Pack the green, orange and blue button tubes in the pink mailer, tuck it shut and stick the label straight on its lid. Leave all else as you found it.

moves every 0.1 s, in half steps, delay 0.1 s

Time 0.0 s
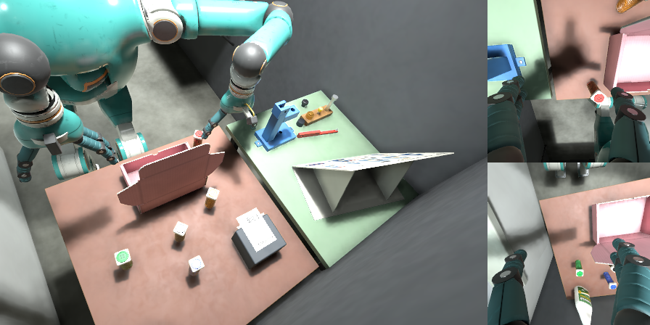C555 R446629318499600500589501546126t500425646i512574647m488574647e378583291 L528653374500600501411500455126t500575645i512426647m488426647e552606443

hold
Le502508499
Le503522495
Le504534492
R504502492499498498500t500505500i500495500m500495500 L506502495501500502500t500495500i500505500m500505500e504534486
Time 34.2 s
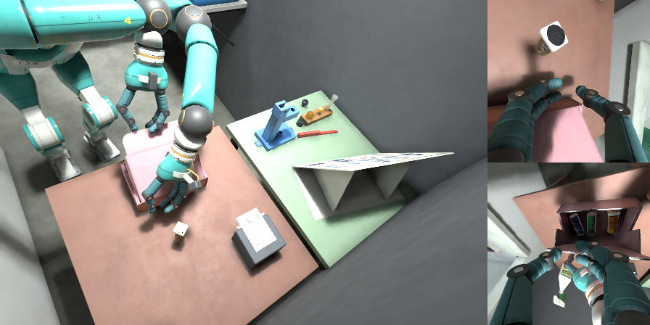C555 R472635351495587451589527538020t500481645i512517646m488518647e409584349 L489667316475583450425451456020t500519645i512482647m488482646e494609419

L500506503
hold
hold
hold
R492516512485500492500m500500501 L501498502498500501500
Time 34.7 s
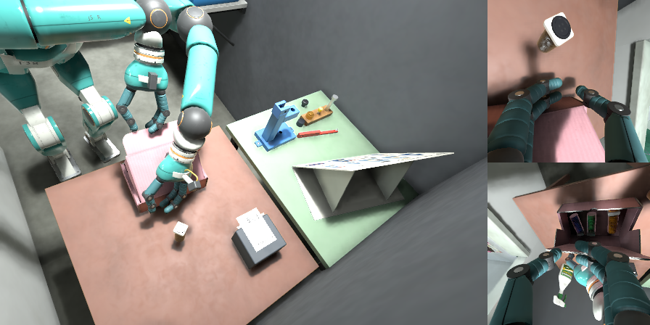C555 R472635351495587451589527538020t500481645i512517646m488518647e409584349 L489669317475583450425451456020t500519645i512482647m488482646e495611420

R484534524473500484500t500499501m500500501
R481542527473498484500m500499500 L501498502
R482544523477498485500e506506508
R487544519483500489500m500500499e510504515 L501500502
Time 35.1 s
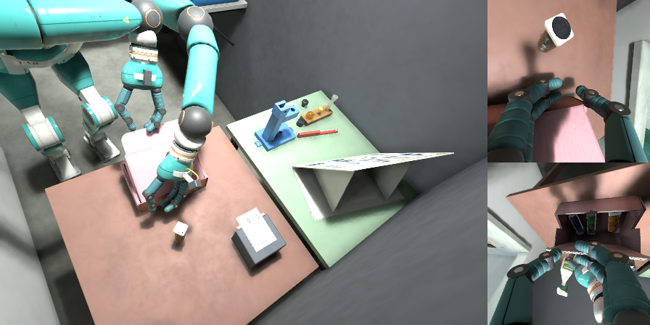C555 R470640355502579438591524534020t500481646i512517646m488518647e409585349 L489669318475582449425450456020t500519645i512482647m488482646e495611421

R490540516487500490500e511506517 L500500503
R495534510488500492500m500501500e510500518 L498500504m500500501
R500528503489500493500t500501499e511502519 L497502505
R503522497491500492500e508504512
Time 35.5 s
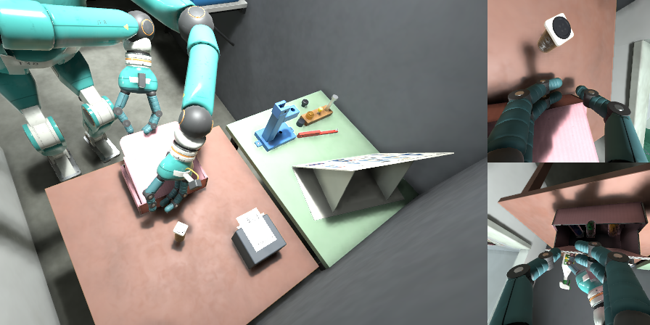C555 R467648358508570429592522532021t500479646i512517646m488517646e411585352 L489669318475582449425450456020t500519645i512482647m488482646e496611421

R502524496492498494500t500503499e505508506
R505520490492498494500t500504499 L495502504
R507518489492500494500t500506498i500498499m500498499
R510518487489500493500t500512496i500493498m500494498 Lm500502499
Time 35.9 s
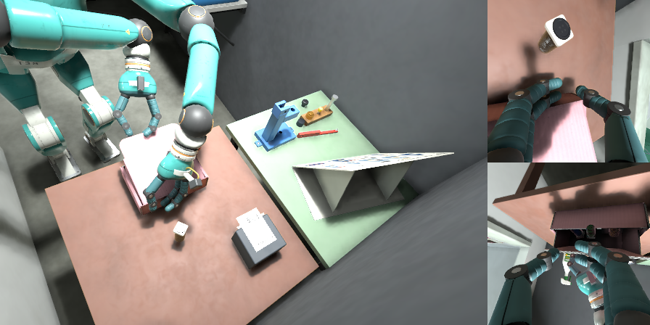C555 R467652359510565425593520530023t500477646i512517646m488517646e413586355 L489668318475582449425450457021t500519645i512482647m488481647e496611422

R510518484488498492500t500519493i500489496m500489496
R512518480491496492500t500523492i500488496m500488496
R515516477492496494500 Lm500505499
R519514473494498492500t500519494m500496499 Lm500507498
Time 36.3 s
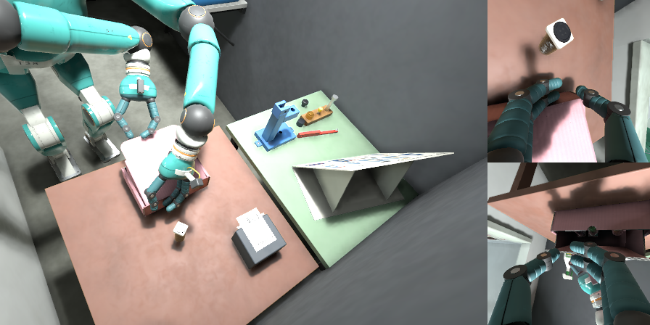C555 R467655358512558420594519528012t500479644i512508643m488508643e415588358 L490668318475582448424450458022t500519645i512482647m488478647e496611422

R521512472494498492500t500499502i500512504m500513504
R518508472t500495504i500516506m500514505 Lm500509498
R513504478497496497500t500489505i500518506 Lm500506498
R511500483t500495502i500517505m500512504 L495498507m500505499
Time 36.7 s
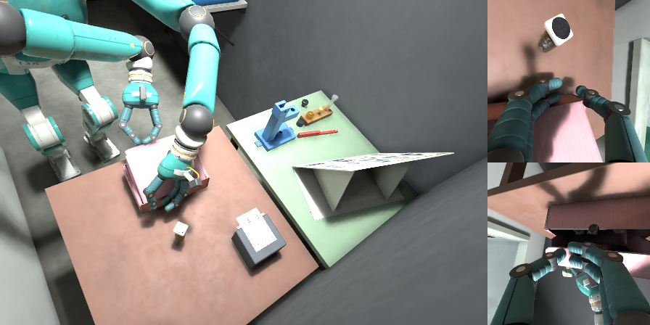C555 R470657354514554417595517527007t500485644i512509644m488509643e415590358 L489668318474582449424450458020t500519645i512482647m488482646e496611422

R508498485t500499500i500513503m500511504 L498492510
R507496489i500509502m500512504 L497480518m500502500
R505496490m500513504 L496472527
R504496492503502500500i500500499m500514505 L492468533m500498500
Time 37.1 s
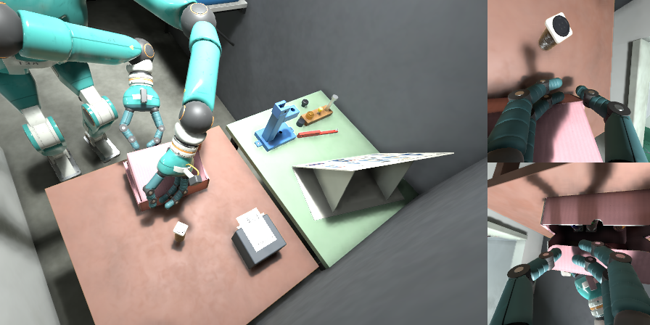C555 R471656352516553417594516528021t500480646i512524648m488512644e415590357 L489666320475582449425450457018t500519645i512482647m488487645e497609424

R504498492504502502500i500497499 L486472533m500497501
Ri500493499m500512504 L486480527m500495501
R503502495505500503500i500494499m500511503 L487490522m500495502
R502510499508500506500i500495499 L490504516m500494502
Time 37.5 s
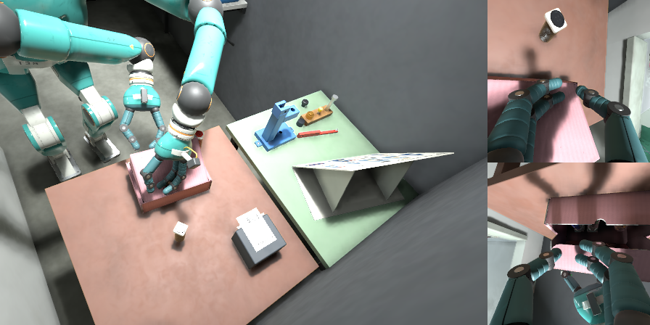C555 R472656352515554418594516528023t500481646i512523648m488517646e414590356 L487659326475582449425450456018t500519645i512482647m488487645e501604431

R498520501511500507500i500497499 L493514514m500494502
R498524504512500508500m500511503 L493518511m500493501
R498524504511502507500 L493520511
R497520505511502507500 L495520510m500492502
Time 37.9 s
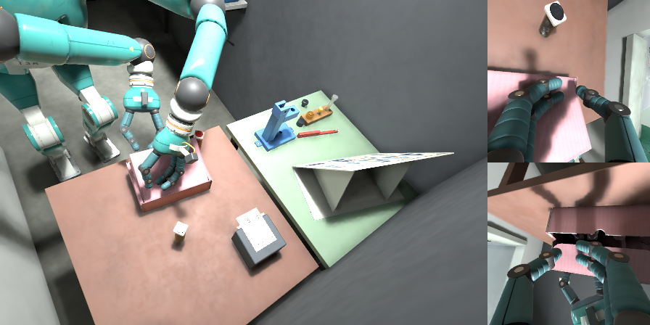C555 R471659353513561422593519530021t500481646i512519647m488518647e414592355 L485660329475582449425450457018t500519645i512482647m488486646e502604433

R495518507510500505500 L495520510m500491502
R495512507505500503500 L495520507m500490503
R495508510m500506501 L495520507m500489503
Rm500503500 Lm500488504
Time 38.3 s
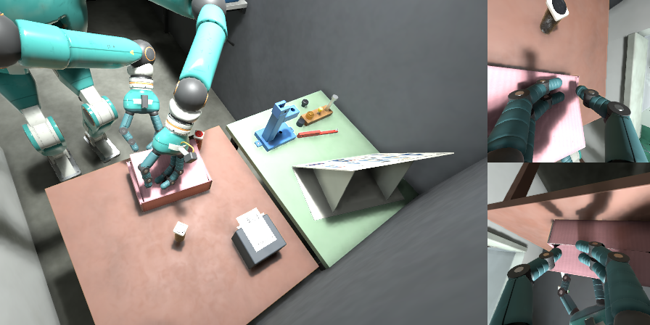C555 R469663355511566425593520531023t500481646i512518647m488524648e414594354 L485661330475582448425450456018t500519645i512482647m488487644e503604434

R498500501m500500499 Lm500486504
Rm500498500 Lm500486505
Rm500497500 Lm500485505
Rm500497500 Lm500485504
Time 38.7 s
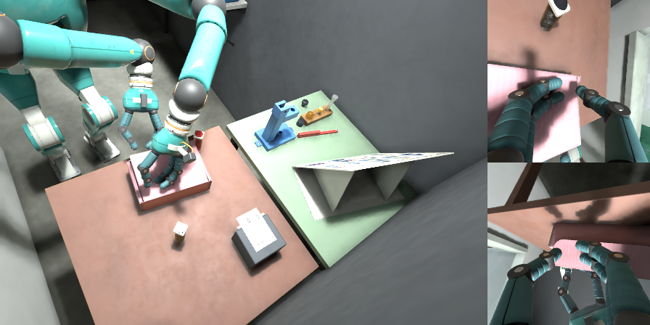C555 R469664357510566426593520531024t500481646i512518647m488524648e414594354 L484662330475582449425450456018t500519645i512482647m488486645e503604434

Rm500497500 Lm500486504
Rm500497499 Lm500486503
Rm500497499
hold
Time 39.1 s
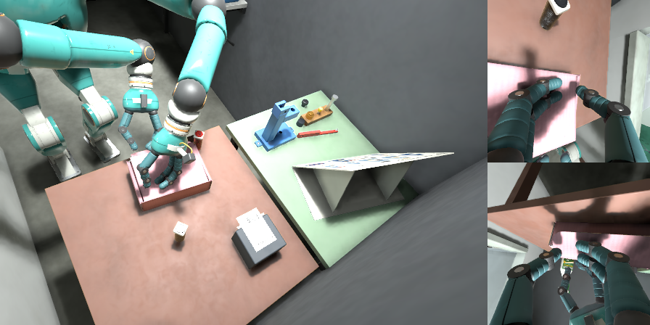C555 R469664356510566426593520531022t500481646i512518647m488520647e414594354 L484662330475582449426450456020t500519645i512482647m488482647e503605434

hold
R499496511500506500500e504492515 L503508500500504500500
R500490521499510498500e511496525 L501506502500508500500
R499484524499508498500e509494523 L501504502500510500500
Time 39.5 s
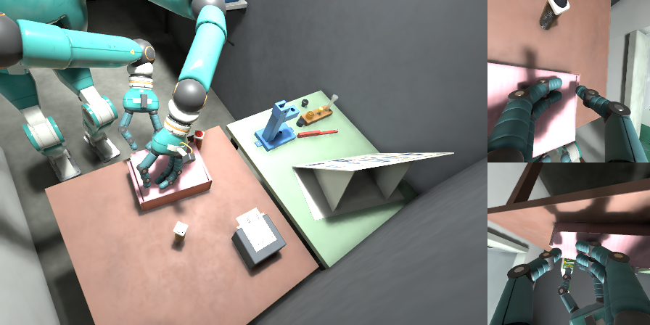C555 R468663357509566425593520529021t500481646i512518647m488519647e415593355 L484662330474582449425450457020t500519645i512482647m488482647e502605434

R499484517499508498500e506494516 L503502500500508500500m500489502
R501478507 L505496496m500490502
R503478500 L505492493
R503472495497500500500 L505488490m500494501
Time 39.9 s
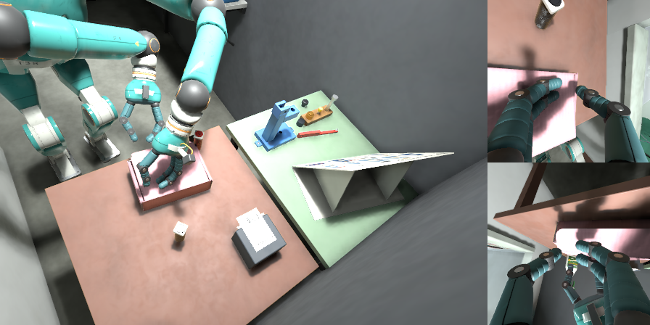C555 R468660361506565424595520524021t500481646i512518647m488519647e416592359 L484662330471582451423449461023t500519645i512482647m488477648e502605433

R502476493 L504488492m500497500
R502486496 Lm500499500
R502494499 Lm500501500
Lm500502500
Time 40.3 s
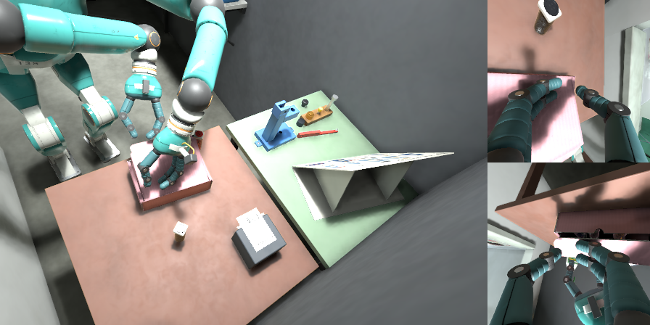C555 R469655360506564423595520523021t500481646i512518647m488519647e415589359 L485659329471582451423449461024t500519645i512482647m488475648e502604432

Lm500504499
Lm500504499
Lm500505499
Lm500504499
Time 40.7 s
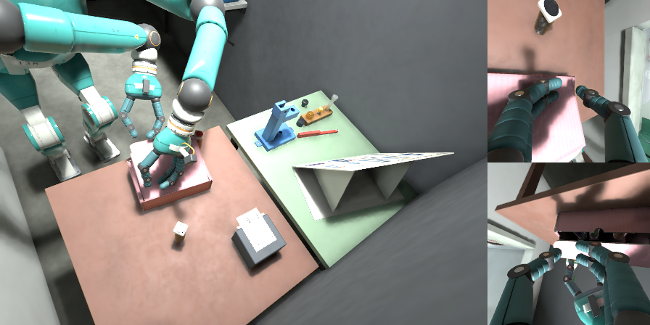C555 R469654360506564423595520523021t500481646i512518647m488519647e415589359 L485659329471582450423449461022t500519645i512482647m488478647e502605432

hold
hold
R505504496499500498500 L503500497
R508506491496500498500 L506500495500502500500
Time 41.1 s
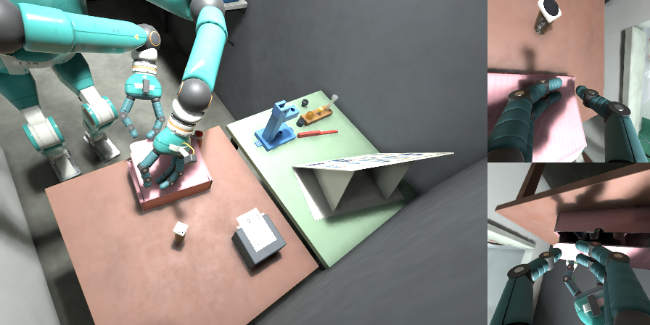C555 R469654360506564423595520524021t500481646i512518646m488519647e415589359 L485659329471582450423449461020t500519645i512482647m488481647e502605432

R509508489495500497500
R508508491492500496500
R505508490492500496500 L503502500
R505508490492500496500
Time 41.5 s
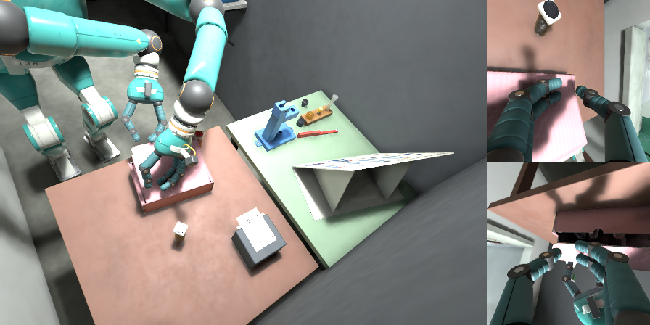C555 R471656358507560420596519523020t500481646i512517646m488519647e416591360 L485659328471582451423449462020t500519645i512482647m488482646e501605431

R505510490495500497500i500502501
R504510492495500497500 L498504501
R504510489499500498500
R504512489504500502500 L497506503
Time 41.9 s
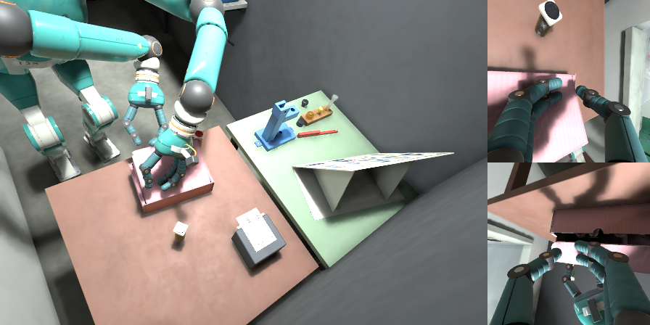C555 R472658356509556418596517522020t500481646i512517646m488519647e417592361 L486659328471582450423449462020t500519645i512482647m488483646e501605431

R504510489508500504500i500503502 Lm500498501
R504508492510500505500
R505508490514500507500i500503501 L500504503
R507506489515500508500
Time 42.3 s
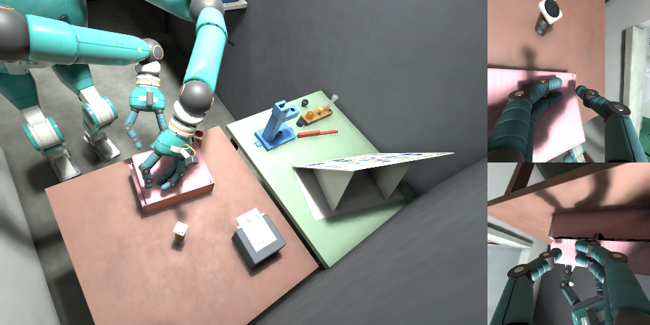C555 R472660354507562422595519523020t500481646i512518647m488517646e416593359 L485660328471582451423449462020t500519645i512482647m488483646e502605432

Lm500497501
Ri500501500m500503502
R500502497i500499500m500504502 Lm500496502
Ri500499499 Lm500495502
R499498498503498500500t500496500i500502499m500509502 L500502500
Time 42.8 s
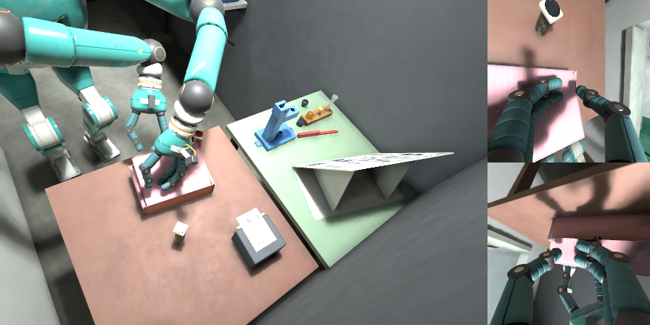C555 R473660354505566425595520524020t500481646i512519647m488515646e415594357 L485660329471582450423449462019t500519645i512482647m488484646e502605432

R494484508505486503500t500488500i500511500m500520502 L504496492503500503500m500494501
R490466519507474505500t500483500i500517500m500529501 L508488485502502506500
R493462519508466506500i500516500m500522499e475452474 L512484477502504509500
R499466511509464508500m500507499 L511488475502504509500m500501500
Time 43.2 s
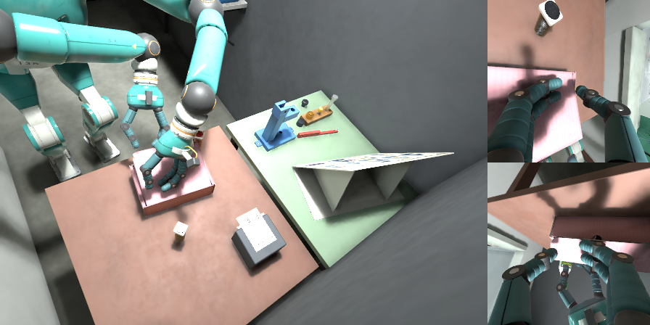C555 R472658355509568427593521531034t500474646i512524647m488526648e413590354 L486659328470582452423449461021t500519645i512482647m488481647e501606430

R503476503509466508500i500504499m500498499 L511498473502504506500m500503499
R506482498511466507500i500501500m500495500 L514508470501502504500
R509486492511466507500 L513514468501502504500
R511486491510464505500 L511516470501502504500
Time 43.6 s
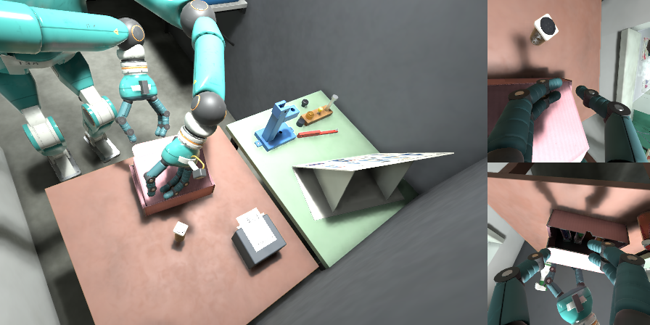C555 R472651357525574438578523559057t500463646i512536646m488538646e407583346 L489658321463581454425445463021t500519645i512482647m488481647e496608422

R512486490508464506500 L511516470501502504500m500501500
R511488488509464508500 L512518471
R512490487511466507500 L509520477501500502500
R512490487511466507500e467494467 L507522486501500502500
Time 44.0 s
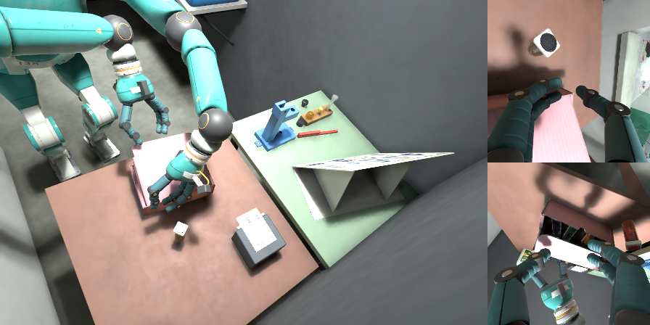C555 R475649356536580452558521578056t500463646i512536647m488536647e400581338 L491662315460580455427443463020t500519645i512482647m488482647e488611411

R512492487508464506500 L502522496
R510492487508464506500 L500522503
R507496486511466507500 L498520504500500500500
R507496486511466507500 L498518504
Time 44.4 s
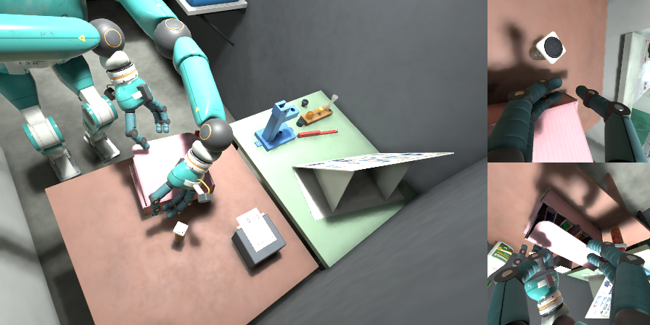C555 R477647353542585468535518592056t500463646i512536647m488536647e394581331 L491667314459580456427442463020t500519645i512482647m488482647e483614407

R507500486509464508500 L498512504
R507500486509464508500 L500504503
R506502485509464508500
R507500484508464506500
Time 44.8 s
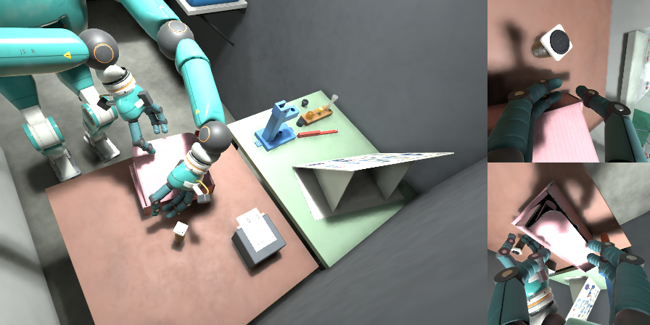C555 R479647351543589486509511599056t500463646i512536647m488536647e389585326 L491669315459580456427442463020t500519645i512482647m488482647e485615408

R506502485510466505500
R506504485511466507500e499518493
R507504486509464508500
R507508489508464506500
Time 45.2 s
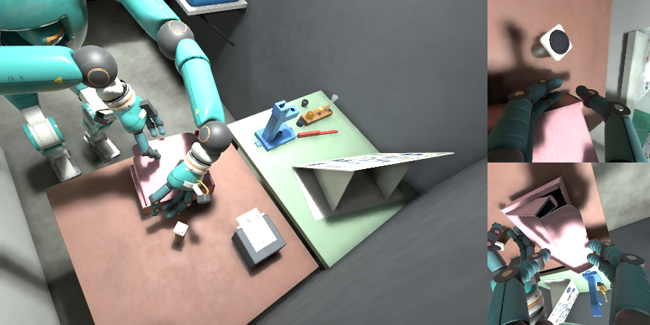C555 R480647349541591501486505599056t500463646i512536647m488536647e387589323 L491669315459580456427442463020t500519645i512482647m488482647e485615408

R504512489510464505500
R502514490509466508500
R502508496505480503500
R502502499501492502500
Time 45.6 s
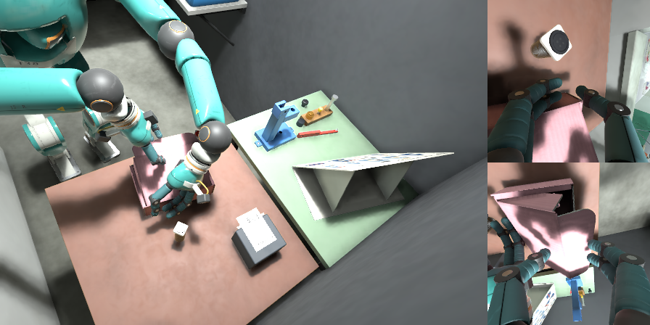C555 R481649346532593520458496591056t500463646i512536647m488536647e389596323 L491669315459580456427442463020t500519645i512482647m488482647e485615408

hold
hold
R503500503486502493500 L501502502
R504502502477502488500 L503502503
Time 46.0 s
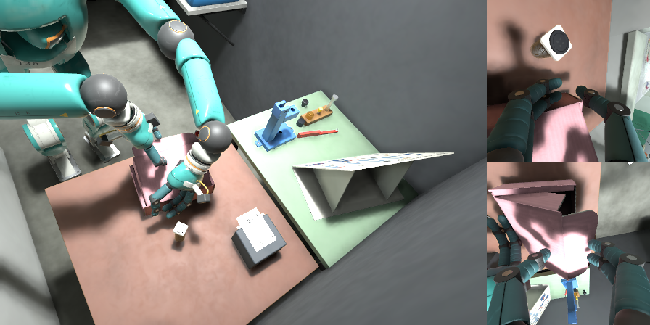C555 R481649346531593521455495589056t500463646i512537647m488536647e390597324 L491669315459580456427442463020t500519645i512482647m488482647e485615408

R504506502481500490500i500499500 L503502503
R505514496489500493500
R505518493495500497500
R504518492496500498500i500498500 L498500501
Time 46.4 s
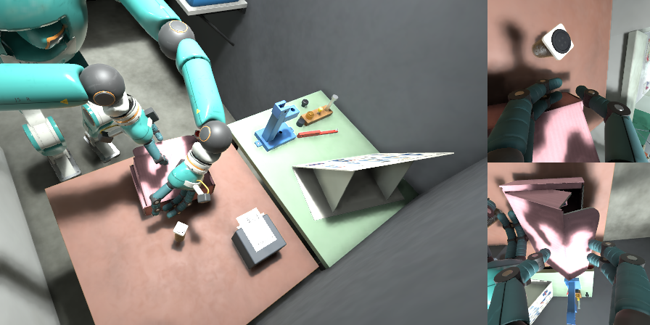C555 R482651346537592509455509589056t500463646i512537647m488536647e389595323 L491669315459580456427442463020t500519645i512482647m488482647e485616409

R505518490e501500502 L500500503m500499500
R505518488i500497500 L500502503
R507516486503500500500i500496500
R507516486505500503500i500495499 L498502501
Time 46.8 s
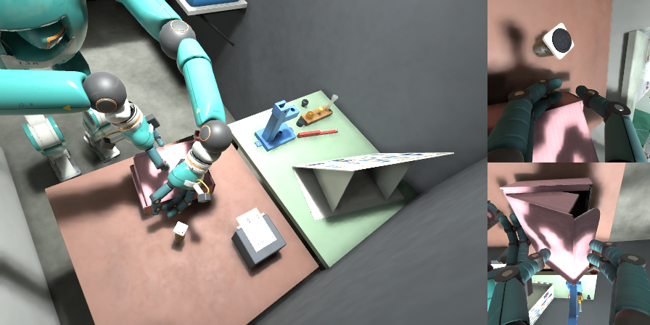C555 R483654344538592508455511589057t500463646i512539647m488536647e389595323 L491669315459580456427442463020t500519645i512482647m488483646e486615409

R507516486510500505500i500494499
R507514486512500505500i500493499
R504510489508500504500i500492500 L498502501
Ri500491500 Lm500498500
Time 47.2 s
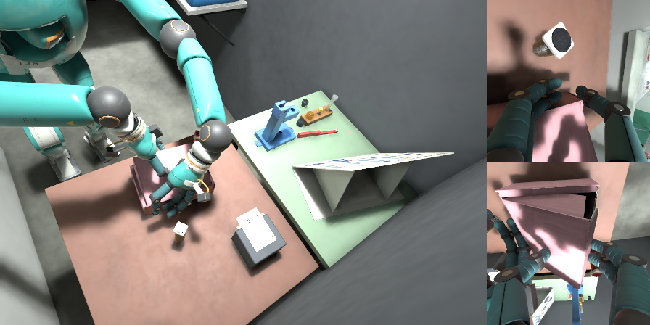C555 R484657342535593515455503589058t500463646i512540646m488537647e391599324 L491669316459580456427443464020t500519645i512482647m488482646e486615409

Ri500491499m500498500
Ri500490499
R502504496i500490499 Lm500499501
R500510497493502498500t500499500i500489499m500498500
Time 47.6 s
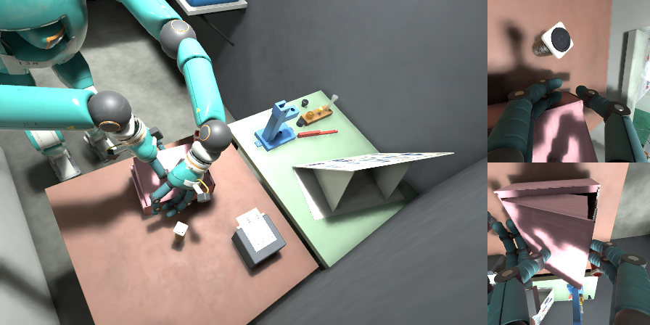C555 R484657342534593516455502589058t500463646i512539647m488537647e391600324 L491669316459580456427442464020t500519645i512482647m488482646e486615410

R498516501488502495500m500497500 Lm500499501
R498520504485500492500i500489499
R498520504485500492500i500489499 L498502501
R498520504485500492500t500499500
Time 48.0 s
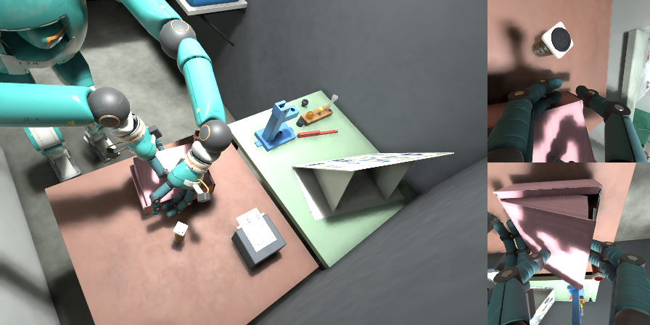C555 R484660342538592509455509589057t500463646i512537647m488536647e390599323 L491669316459580456427443464020t500519645i512482647m488481647e486615410

R497520505486500493500
R498514501492500496500 Lm500500499
R500508500i500490498
Rm500501500
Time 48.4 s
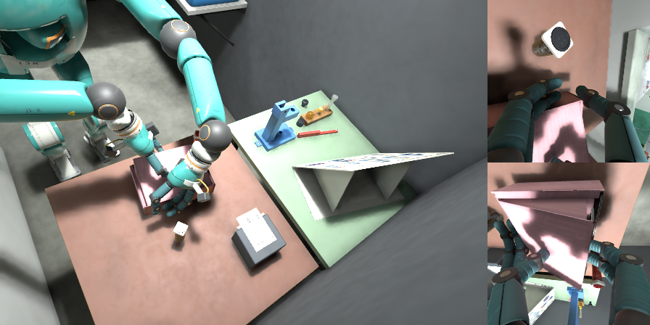C555 R483662343542591501456520588056t500462645i512535647m488535647e389598323 L491669316459580456427443464020t500519645i512482647m488481647e486615410

hold
Rt500497500i500496499m500505500 L501500502t500504500i500496500m500495500
R500510500507502505500t500489500i500505500m500512500 L512492498
R498512501514502507500t500487500i500507500 L523482496500496500500t500503500m500494500
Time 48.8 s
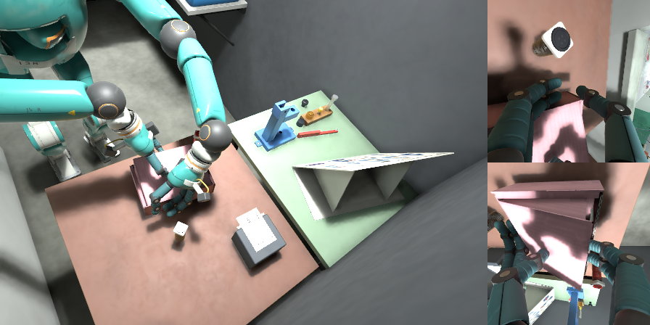C555 R483662344542591501456520588058t500461645i512535646m488537647e389598323 L491669316459580456427442464023t500521646i512481647m488481646e486615410

R495516504515500508500t500487500i500509501 L537472503497484503500
R497514505514500507500t500491500i500508501e504508502 L546466511491472505500m500499500
R495516507508500506500i500506500 L551466520488466508500m500501500
R495516507507500505500t500497500 L549470521488464508500
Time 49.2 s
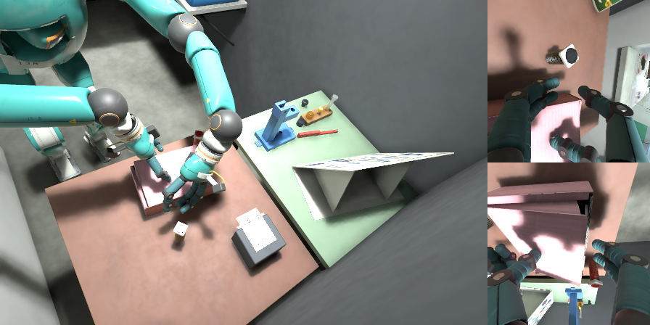C555 R483664345539592508456511589079t500449645i512543647m488547647e389600323 L499664316463578450432440458028t500523646i512478647m488476646e490613414

R494518508t500499500 L548472522488464508500e548484575
R495518507t500502500i500501500 L546474524488464508500e540482569
R495518507t500504501 L545478525489464509500e531486565
R497518505t500506501 L545484525486464509500e529488559
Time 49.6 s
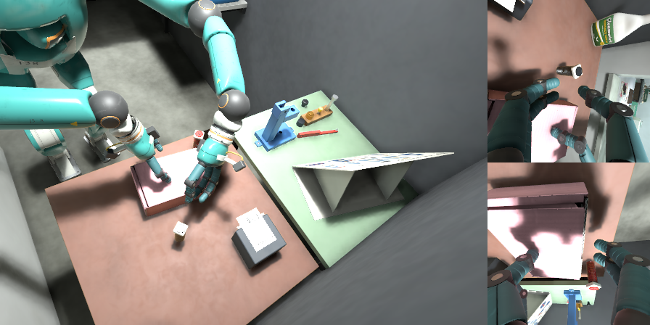C555 R482666346538592510455509589085t500444645i512546647m488547647e390601323 L510656322477570433451432446028t500523646i512478647m488478646e501610430

R497514505t500508501 L545490525488466508500
Rt500509501 L543492526488466508500
R497510503503500503500t500511501 L542496525488464508500
Rt500512501 L541506523488464508500
